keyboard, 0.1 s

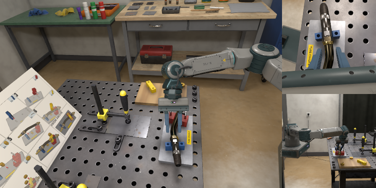R 79 564 484, -3 84 -55, -100 1 7, 34. Base. Camera 626, -5 62 78, 100 8 0

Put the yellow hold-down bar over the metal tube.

> r15 w6 e1
